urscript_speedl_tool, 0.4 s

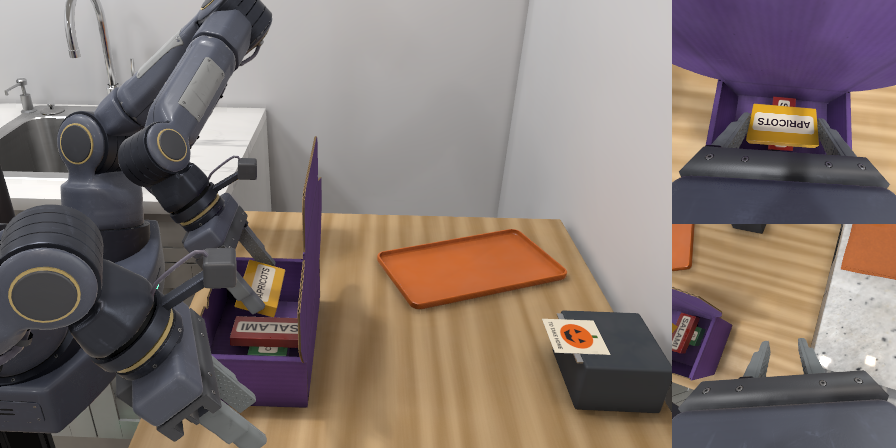R -81 415 391, 52 83 17, 30 0 -95, 40. L -105 478 699, 55 84 -3, -4 -1 -100, 94. Base. Camera 596, 0 48 88, 100 0 0

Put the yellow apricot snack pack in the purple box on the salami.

speedl(in_tool([0.000, 0.000, 0.000, 0.00, 0.00, 0.00]), a=5) # right
rq_move(162) # right
speedl(in_tool([-0.054, -0.001, 0.114, 0.00, 0.00, 0.00]), a=5) # left
rq_move(42) # left
set_base([0.000, 0.000, 0.000])
